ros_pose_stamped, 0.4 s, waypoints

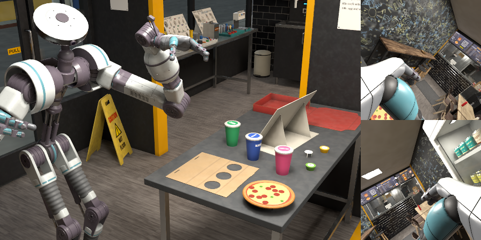R 548 -592 1356, 80 53 -28, 60 -72 34, 119, tips 21 -14 152, 30 130 154, 6 130 155. L 726 84 1464, 73 -59 -34, -62 -78 2, 119, tips 21 14 152, 30 -130 154, 6 -130 154. Base. Camera 1658 -1380 1878, -52 77 -37, 84 55 -2
right_pose: {position: {x: 0.5477, y: -0.5916, z: 1.3557}, orientation: {x: -0.710, y: -0.367, z: -0.597, w: 0.066}}
right_gripper: {position: 0.1190}
right_thumb: {thumb_x: 0.0213, thumb_y: -0.0136, thumb_z: 0.1519}
right_index: {index_x: 0.0299, index_y: 0.1296, index_z: 0.1536}
right_middle: {middle_x: 0.0057, middle_y: 0.1302, middle_z: 0.1545}
left_pose: {position: {x: 0.7264, y: 0.0842, z: 1.4637}, orientation: {x: 0.774, y: -0.265, z: 0.540, w: 0.196}}
left_gripper: {position: 0.1190}
left_thumb: {thumb_x: 0.0214, thumb_y: 0.0137, thumb_z: 0.1519}
left_index: {index_x: 0.0299, index_y: -0.1297, index_z: 0.1536}
left_middle: {middle_x: 0.0058, middle_y: -0.1302, middle_z: 0.1545}
base: {forward: 0.0000, left: 0.0000, turn_left: 0.000}

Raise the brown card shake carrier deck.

right_pose: {position: {x: 0.5474, y: -0.5910, z: 1.3561}, orientation: {x: -0.712, y: -0.366, z: -0.596, w: 0.066}}
right_thumb: {thumb_x: 0.0212, thumb_y: -0.0135, thumb_z: 0.1519}
left_pose: {position: {x: 0.7257, y: 0.0847, z: 1.4639}, orientation: {x: 0.773, y: -0.266, z: 0.542, w: 0.196}}
base: {forward: -0.0017, left: -0.0244, turn_left: -0.003}
